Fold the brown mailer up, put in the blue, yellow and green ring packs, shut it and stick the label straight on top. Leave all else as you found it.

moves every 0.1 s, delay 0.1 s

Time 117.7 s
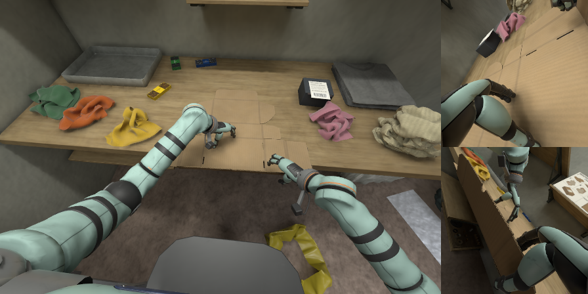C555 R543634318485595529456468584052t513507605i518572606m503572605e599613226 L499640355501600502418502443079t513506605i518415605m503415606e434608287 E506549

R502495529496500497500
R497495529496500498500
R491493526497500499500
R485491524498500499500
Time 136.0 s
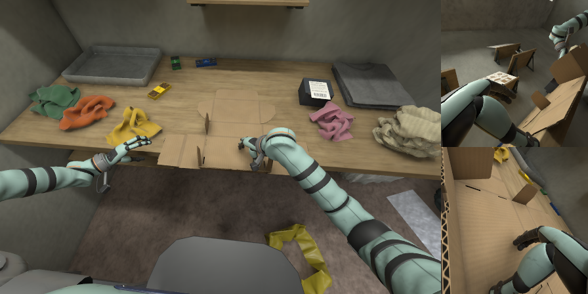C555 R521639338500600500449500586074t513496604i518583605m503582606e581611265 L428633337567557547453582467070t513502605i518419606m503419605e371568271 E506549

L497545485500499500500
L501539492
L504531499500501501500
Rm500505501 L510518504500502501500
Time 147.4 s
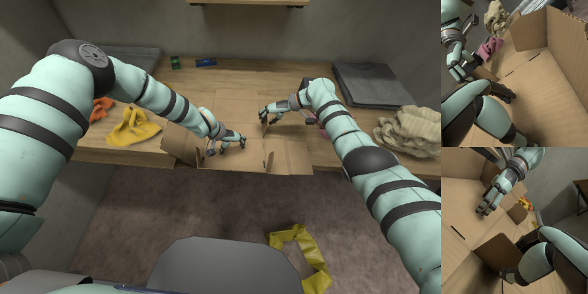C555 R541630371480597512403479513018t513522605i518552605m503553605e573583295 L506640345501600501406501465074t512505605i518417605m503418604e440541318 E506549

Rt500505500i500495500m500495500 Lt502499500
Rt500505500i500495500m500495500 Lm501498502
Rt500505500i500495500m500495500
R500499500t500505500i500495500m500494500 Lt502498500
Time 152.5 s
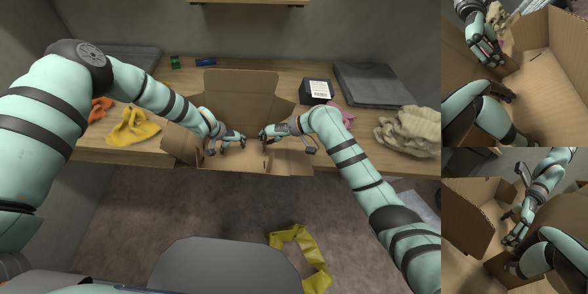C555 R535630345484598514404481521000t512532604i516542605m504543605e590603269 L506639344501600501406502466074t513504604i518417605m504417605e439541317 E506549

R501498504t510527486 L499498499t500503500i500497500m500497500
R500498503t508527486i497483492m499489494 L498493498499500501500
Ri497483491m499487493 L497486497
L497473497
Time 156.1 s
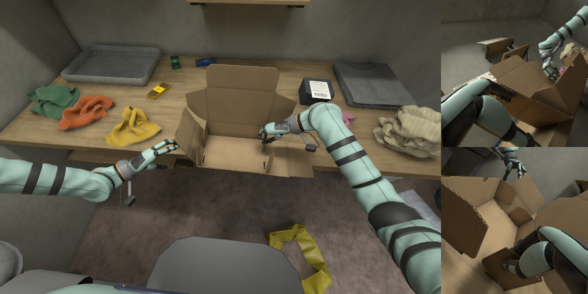C555 R536629346484598514404481521000t515533604i519543606m505543605e590602271 L457621325558566548450576458081t513508604i517414605m503414605e374555279 E506549

R501513496 L529490493498489503500
R502511498 L522494495498491502500
R502510499t502526487i497480490m499491495 L515498498498493502500
L516499499497496504500i501499499
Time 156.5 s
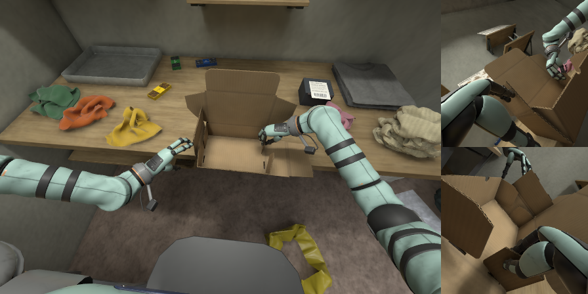C555 R536631346484598515404481521000t514534604i519543606m505543605e590603271 L468617323548569554454572448081t513508604i517414605m504414605e377560283 E506549

L520500499495498505500
L522501499495498504500
L522502499496497504500i502498499
L520503499499493502500
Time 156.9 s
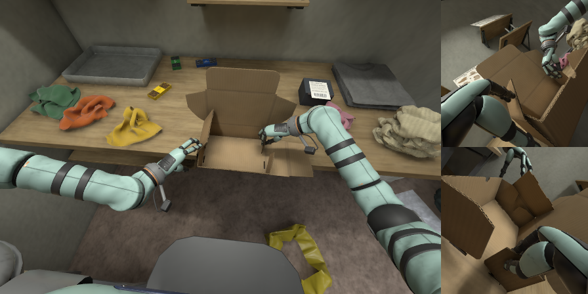C555 R536631346484598515404481521000t512534604i517544606m501543605e590603271 L475618323541575552454566441080t513508604i516417606m504414605e382564289 E506549

L517504498501489500500i503495498
L514505497503485499500i503495497
L511505498504485498500i503494497e522537502
L507503499502491499500i503495497
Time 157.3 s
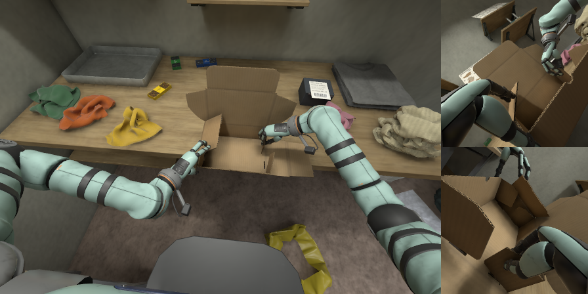C555 R536631346484598515404481521000t512534604i517544606m501543605e590603271 L482620322532575558464566435080t513508604i517415606m504414605e391576293 E506549

L504500500
Li503501500
Li502503501
L501500502502501499500t500496500i501509502m500503500
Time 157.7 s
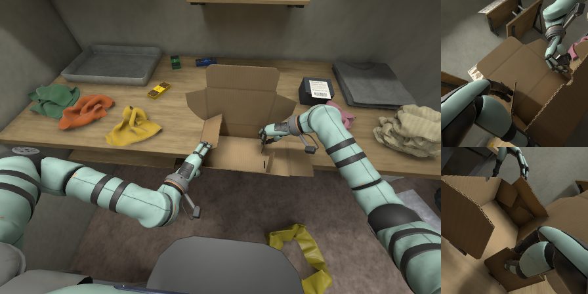C555 R536630346484598515404481521000t512534604i517544606m501543605e590603271 L483620321528573562470568433081t513508604i518410603m504414605e394581293 E506549

L500501507508504496500t500494501i500509503m500505500
L498503510512506495500t500495500
L498504508511508495500t500497501i499507502m500501500
L499503507509508495500t500489501i499513501m500502500
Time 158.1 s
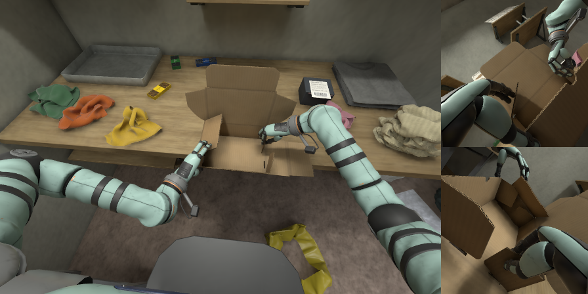C555 R536630346484598515404481521000t512534604i517544606m501543605e590603271 L483620324535565567470576442074t513503605i518416605m504418605e392581291 E506549

L499502507507509495500
L499502506507511496500t500495501i500507501m500501500
L500502506506513496500i500506501
L500502506505513496500
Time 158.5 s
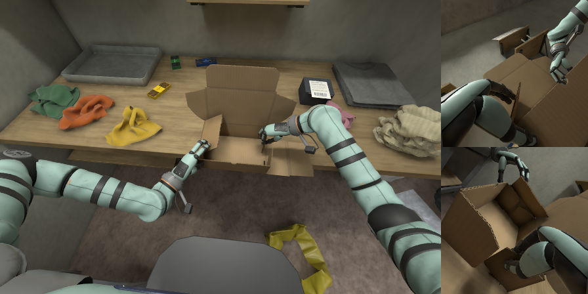C555 R536630346484598515404481521000t512534604i517544606m501543605e590603271 L483621326549553569469585456063t513497606i517422605m504419605e390579291 E506549

L500502505503512497500t500498499i500507500m500501500
L500502504502510499500
hold
L501501502500502500500t499498500
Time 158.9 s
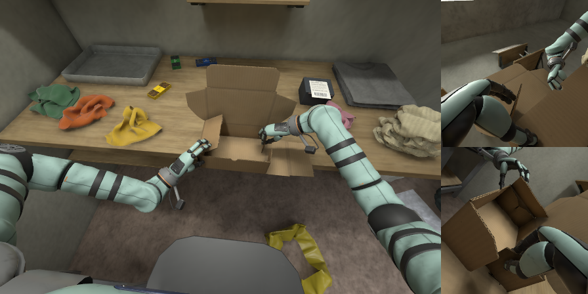C555 R536630346484598515404481521000t512534604i517544606m501543605e590603271 L483621327563547562467588467063t514497605i517423605m504420605e390576292 E506549

hold
Li501505501
L501501502500501501500
L502502502498505504500
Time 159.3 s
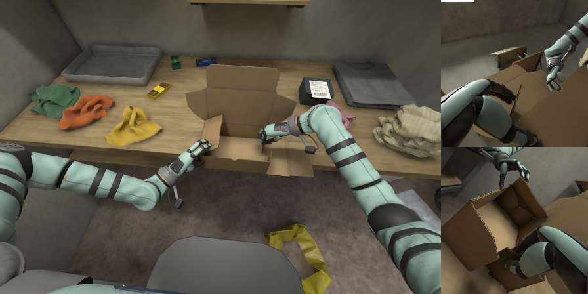C555 R536630346484598515404481521000t512534604i517544606m501543605e590603271 L483621327564547561467588467063t514497605i517423605m504420605e390576292 E506549

L504504503495509507500e503481511
L504504503494511508500t499497500i501507500m500502500
L504505503494512509500
L504506503493510511500
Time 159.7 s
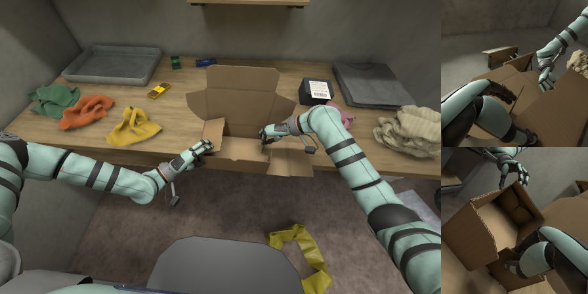C555 R536630346484598515404481521000t512534604i517544606m501543605e590603271 L484623328566555551456583466060t514496605i517425606m504421605e390569296 E506549

L504506502492508513500t498498500m500501500
L503507502492506513500t498497500i500506500m500502500
L503507502492503513500
L502506501493501512500t498497500i500506500m500502500
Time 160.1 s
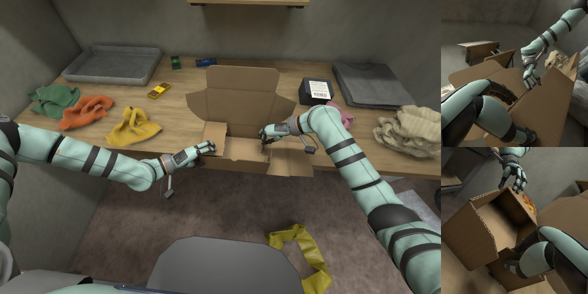C555 R536630346484598515404481521000t512534604i517544606m501543605e590603271 L485626328561571536439571464056t515493605i517427605m504422605e392560300 E506549

L501505501494498510500t498497499i500506500m500503500
L500505501496495508500
L500505501497494507500t499497499i500506500m500504500
L500505501497492505500t499496500i500507500m500505500
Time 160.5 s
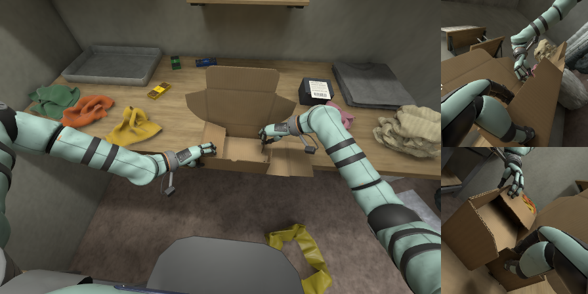C555 R536630346484598515404481521000t512534604i517544606m501543605e590603271 L484629328549582531431558456049t514489605i517431605m504425605e394556303 E506549

L499504501497490504500t499496500m500505500
L498504501497487503500t499496500i500506500m500506500
L497505501498485502500t499496499m500506499e511505506
L497504501499484501500t499496499i500504499m499506499
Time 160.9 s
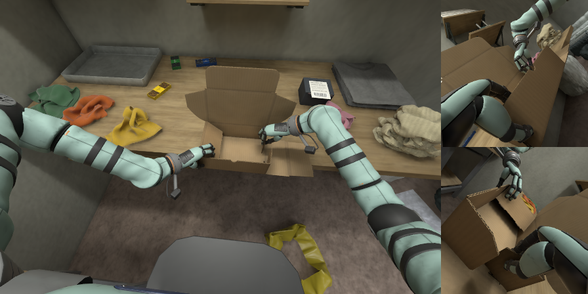C555 R536630346484598515404481521000t512534604i517544606m501543605e590603271 L484631328539586533435551444041t514486605i517436605m504428606e397555305 E506549

L498502501500485501500t499495499i500505499m499507499
L498502500501485500500t500495499i500506499m499507499
L498502500501487500500t500495499m499508499
L498501500501492500500t500494499i500505499m499508499
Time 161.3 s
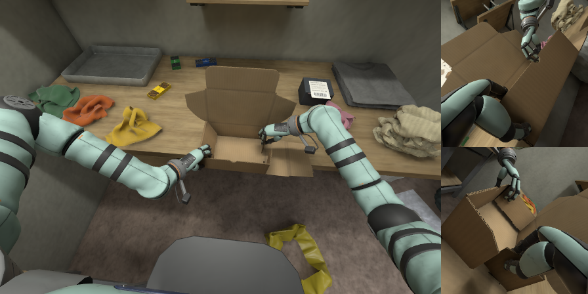C555 R536630346484598515404481521000t512534604i517544606m501543605e590603271 L482632328530586541450551430033t514482604i517442604m504431605e401560306 E506549

Lt500494499i500504499m499509498
Lt500493499i500505499m500509498
Lt499491499m500508499
Li500503500
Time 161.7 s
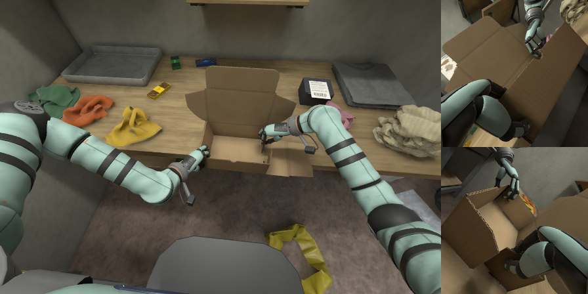C555 R536630346484598515404481521000t512534604i517544606m501543605e590603271 L482633328527586543455551427025t515479603i517447603m504434605e402562307 E506549

R501510500 Lt499491498i500503500m500507499
Lt500491498i500503500m500507499
Lt500491498i500503500m499508499
L502499499498501501500t500493498i500501500m499506499
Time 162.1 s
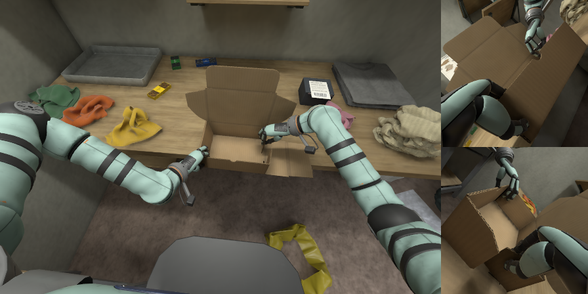C555 R536630346484598515404481521000t512534604i517544606m501543605e590603271 L482633328527586543455551427019t514476603i517451603m504437605e402562306 E506549

L503499496495501502500t500501500i500493501m499502499
L502498496494504504500t499510501i500485502m500497500
L499498499494509505500t499514502i500483502m500495500
L497497501494511505500m500496500
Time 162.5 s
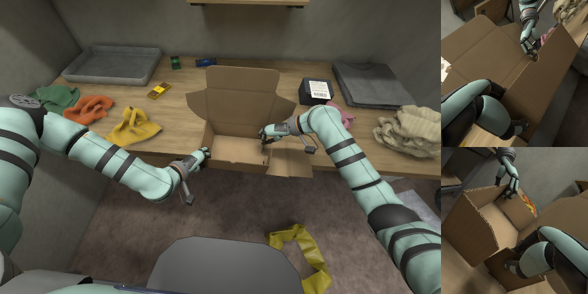C555 R536630346484598515404481521000t512534604i517544606m501543605e590603270 L482633327525590535446543427030t513481604i517440605m504436605e402557307 E506549

L496497502494512504500m500497500
L497497503494513504500
L497498504495513505500
L497498504495514505500
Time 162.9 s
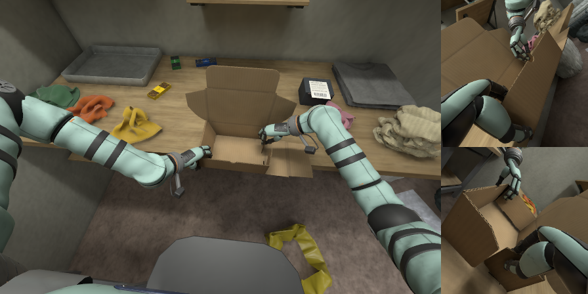C555 R536630346484598515404481521000t512534604i517544606m501543605e590603270 L481632327524594524433534434041t512487605i517434605m504433605e401550307 E506549

L497498504495515506500m499500500
L497498504495516506500
L498497505495517506500m499501500
L498498505497517505500
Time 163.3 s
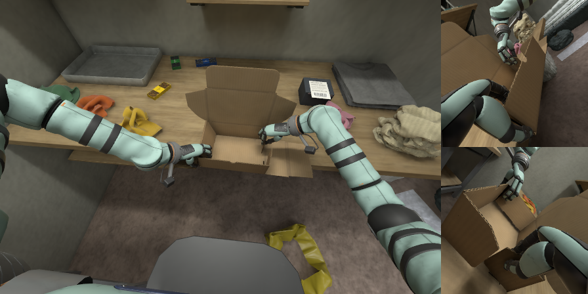C555 R536630346484598515404481521000t512534604i517544606m501543605e590603270 L480632328521597512417524450041t513487605i517434605m503432605e400542307 E506549

L498499505498516503500m500502500
L498500505499515501500
L498500505500515500500m500502500
L498501505500516500500
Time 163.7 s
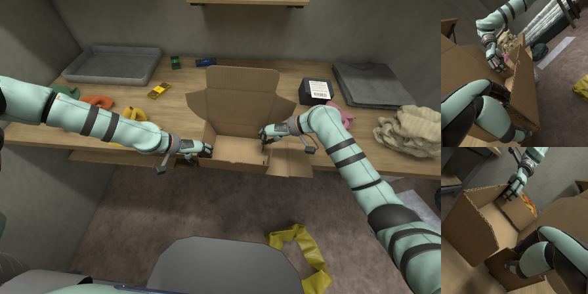C555 R536630346484598515404481521000t512534604i517544606m501543605e590603270 L479631330519598506406520472041t513487605i517434605m503433605e399542306 E506549

L498502505500516499500m500502500
L498502506500516499500e490531491
L499501506500516498500e494530493
L499501505500512498500e498522495
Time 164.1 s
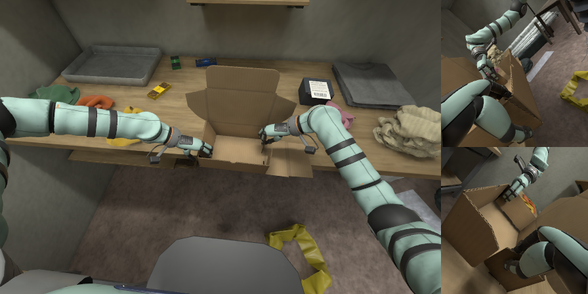C555 R536630346484598515404481521000t512534604i517544606m501543605e590603270 L478632332521598501402521496041t513487605i517434605m504433605e394553303 E506549

Lm499502500e500511498
hold
hold
Lm500503500
L501501501498501503500t500495500i500505500m500501500
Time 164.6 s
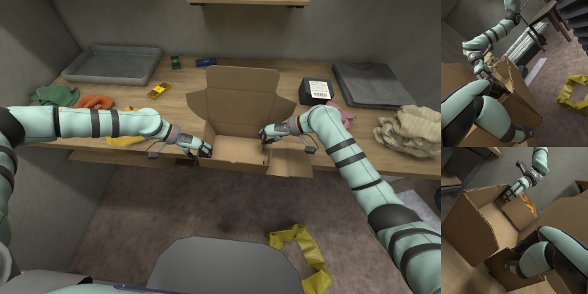C555 R536630346484598515404481521000t512534604i517544606m501543605e590603270 L478632332523597499403523504041t513487605i517434606m503434605e394558301 E506549

L503504502495504508500m501500500e514498510
L504506503493506512500t500495500i500505500e521498515
L505507503493507513500t500495500i500499500
L505506502492506514500t500495500
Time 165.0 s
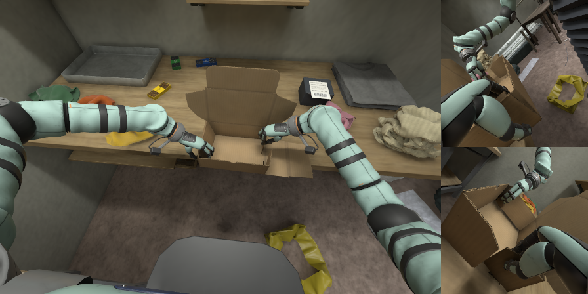C555 R536630346484598515404481521000t512534604i517544606m501543605e590603270 L479634333512599492401513508035t513483605i517437606m504434605e399558305 E506549

L505504501492504515500t500495500
L504503501494502512500t500495500
L505502500t500495500
L503500500499500500500t500496500
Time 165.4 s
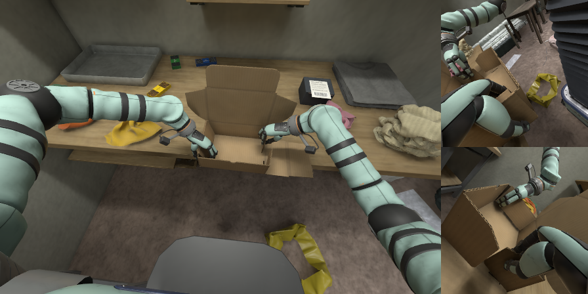C555 R535630346484598515404481521000t512534604i517544606m501543605e590603270 L480636333492598481401495514031t513478605i517435606m504433605e410555311 E506549

L500500500499499495500t501494498i500505499m500502499
L498500501499498492500t502483495i500512498m500506499e486516491
L497500501499498490500t503474490i500518496m500510498
L496500501499497489500t503473489i500517496m500509498e482524486
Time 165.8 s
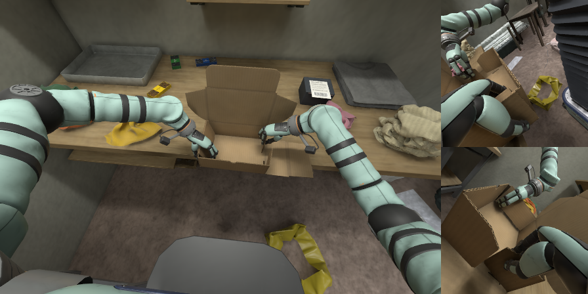C555 R536630346484598515404481521000t512534604i517544606m501543605e590603270 L480636333498598479401500513028t513477605i517437605m504435605e408558310 E506549

L498499501499497488500t502474489i500514496m500508498e483527484
L499498501499498488500m500505499
L499499501499498489500t501476489i499510496m500504499e491520487
L499500501498498492500t501476489i499510497m500503500
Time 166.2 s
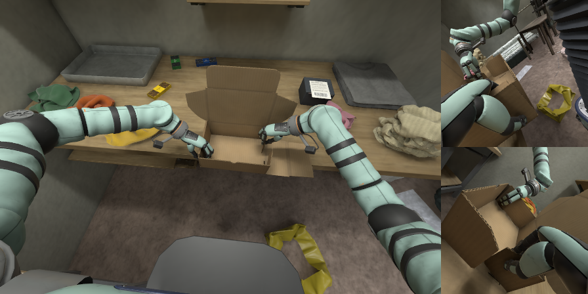C555 R536630346484598515404481521000t512534604i517544606m501543605e590603270 L479636333514596478402517510011t514469603i518447604m504445603e402567304 E506549

L500499501499498494500i499511496m500504499e496514492
Lt501477489i500512496
L501499501499499498500m500504499
hold
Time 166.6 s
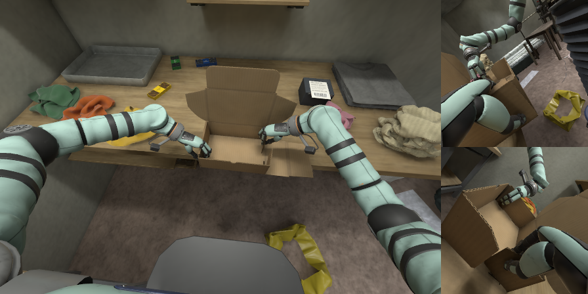C555 R536630346484598515404481521000t512534604i517544606m501543605e590603271 L478637333522595478403524508008t514468603i517448604m504446603e399573301 E506549

hold
L503501500500500500500t500488495i500505498m500502499
L506502500500500502500t500499500i500499500m500499500e504506501
L508503500500501503500t500501500e506507501
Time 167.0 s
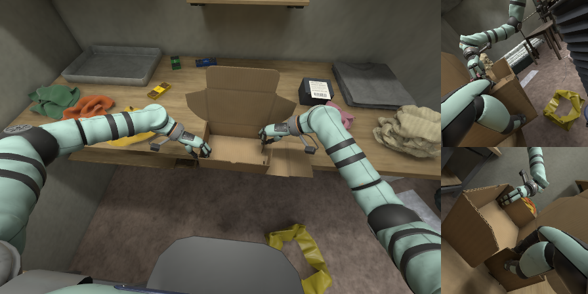C555 R536630346484598515404481521000t512534604i517544606m501543605e590603271 L478637333521595478403523507008t514468603i518448604m504447603e399573301 E506549

L509504499500501505500t500501500i500498500m500498500e508503504
L509503499500502510500t499500499i500498500m500497500
L510501498500503514500t499500499i500497500m500497500
L509499498501504517500t499507500i500492501m500492501
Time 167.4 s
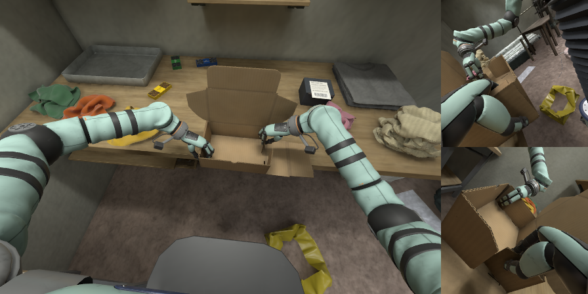C555 R536630346484598515404481522000t512534604i517544606m501543605e591603271 L480637334513597479402515509017t514474604i518445604m504445603e403572303 E506549

L507496498502504516500t498507499i499490501m500493501
L504497499501502510500t498506499i499490501m500494501
Lt498504499i500496500m500496501
L500499500500500501500t499501500i500502500m500498501
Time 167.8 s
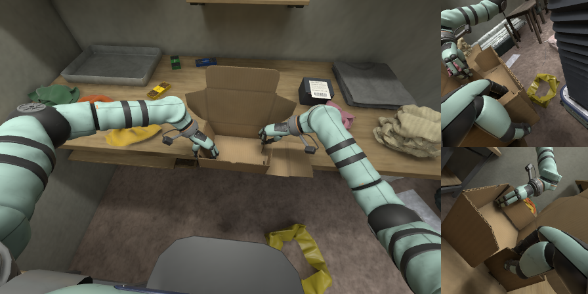C555 R535630346484598515404481521000t512534604i517544606m501543605e590603270 L481636333492598480401494514034t513483604i517436605m504437604e408565308 E506549

Lt501495500m500501500
Lt501491500i500504500m500503500
Li500503500
L500500500i500503500m500503500
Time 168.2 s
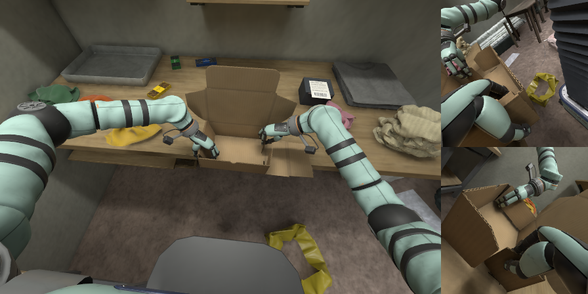C555 R536630346484598515404481521000t512534604i517544606m501543605e590603270 L481636332491598480401494514033t513482604i518437605m504436605e408565308 E506549

L499500500t501494499i500504499m500504499
L498500501500499496500t501493499i500505499m500504499
L497500501499499492500t501492499i500506499m500505499
L497499501499498491500t500491498i500506499
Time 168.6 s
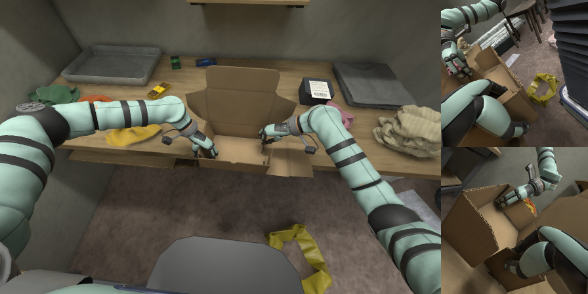C555 R536630346484598515404481521000t512534604i517544606m501543605e590603270 L480637333494598480401496513026t513478604i518440605m504439605e406566307 E506549

L496500501499497490500t500491498i500506499m500504499
L496500501498498489500t500490498i500506499m500504499
L497500501498498489500t500491498i500507499m500505499
L498500500499498490500t500491497i500508498m500505499
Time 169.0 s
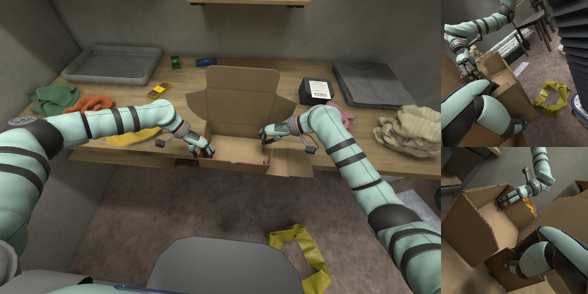C555 R536630346484598515404481521000t512534604i517544606m501543605e590603270 L479636333509597478401512510017t513472603i518444604m504442604e402571303 E506549

L497500500499498491500t500489497i500508498m500505499
L497501501499498494500t501487496i499508498m500505499
L499500501499499497500t501488496i499508498
Lt501487495i499510497m500505498
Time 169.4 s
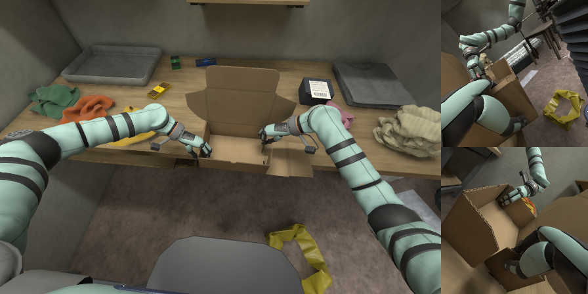C555 R536630346484598515404481521000t512534604i517544606m501543605e590603270 L478636333522595477403524507010t513469603i518447604m504446604e399576300 E506549

Lt501486495i500511496m500506498
Lt501485494
Lt501484494i500511496m500505498
Lt501482493m500505498
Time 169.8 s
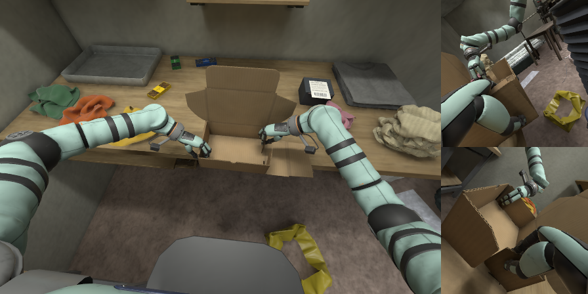C555 R536630346484598515404481521000t512534604i517544606m501543605e590603270 L478636333522595477403524507008t513469603i518449604m504448603e399576300 E506549

L500500500
Lt501480492i499512496m500506498
Lt502479491i499513495m500507498
Rt503518492i499485493m502492496 Lt501481492i499512496
